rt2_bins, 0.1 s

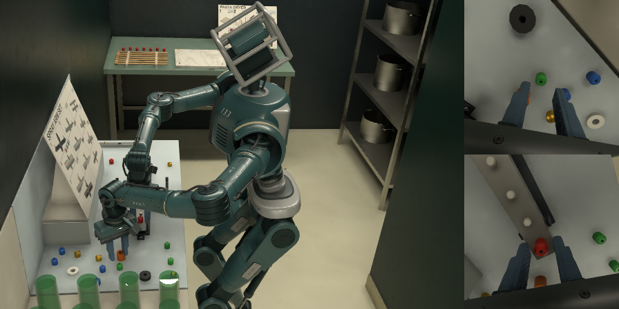R 391 196 75, 0 -1 -100, -97 25 0, 31. L 448 343 60, -1 0 -100, 86 51 -1, 31. Base. Camera 311 1460 1043, -13 -86 -50, -99 12 6

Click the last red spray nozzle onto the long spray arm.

0 128 128 130 128 128 128 184 128 128 127 128 128 128 184 128 128 128
